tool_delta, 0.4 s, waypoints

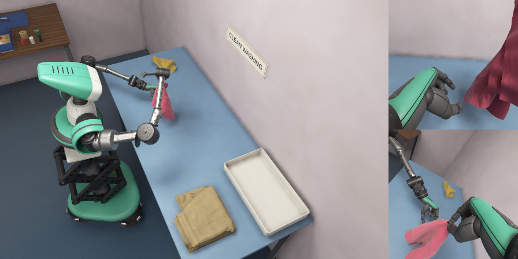R -168 1177 1322, -1 99 14, -10 -14 99, 0, tips 16 39 123, 17 53 124, 7 45 63, -10 43 56, -22 42 51. L -189 1419 1420, 48 65 -59, -85 17 -51, 22, tips 15 -21 124, 15 -72 125, 7 -44 74, -10 -41 66, -22 -39 59. Base. Camera 2320, 2 77 63, 100 -2 0

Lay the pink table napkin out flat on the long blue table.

Rt504530485i506470483m500500500r500500500l501499500 L499499568500500499500t500500500r500500500l501500499 B500500500
